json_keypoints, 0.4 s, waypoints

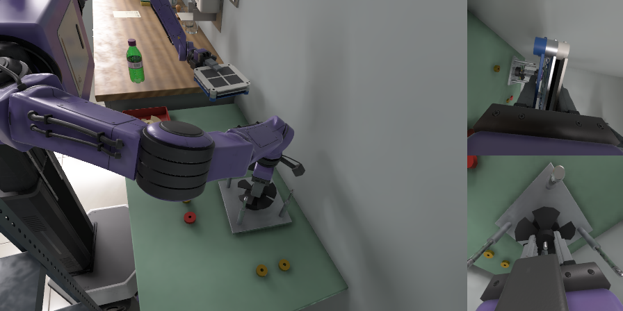R 558 -243 87, 0 0 -100, 51 86 0, 36. L 529 210 203, 44 -90 -1, 1 -1 100, 36. Base. Camera 288 -655 696, 27 64 -71, 96 -27 13
{"right": {"points": [558.1, -242.4, 207.0, 543.5, -266.7, 87.1, 571.8, -218.7, 86.9]}, "left": {"points": [476.3, 317.2, 203.9, 529.4, 209.4, 230.8, 529.0, 209.7, 175.1]}, "base": [0.0, 0.0, 0.000]}

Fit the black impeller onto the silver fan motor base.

{"right": {"points": [556.5, -243.0, 199.9, 538.1, -274.9, 79.8, 575.5, -211.3, 79.9]}, "left": {"points": [475.8, 317.3, 204.1, 528.8, 209.6, 213.9, 528.7, 209.6, 193.9]}}
